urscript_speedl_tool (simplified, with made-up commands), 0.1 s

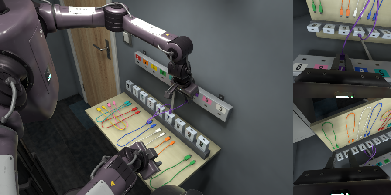R 30 641 434, 42 72 55, -53 -30 80, 36. L 182 579 693, 31 91 26, -63 0 78, 15. Base. Camera 796, 0 63 77, 100 0 0

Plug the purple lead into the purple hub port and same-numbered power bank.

right: speedl(in_tool([0.000, 0.000, 0.000, 0.00, 0.00, 0.00]), a=5)
right: rq_move(171)
left: speedl(in_tool([-0.032, 0.010, 0.012, 0.00, 0.13, 0.00]), a=5)
left: rq_move(254)
set_base([0.000, 0.000, 0.00])
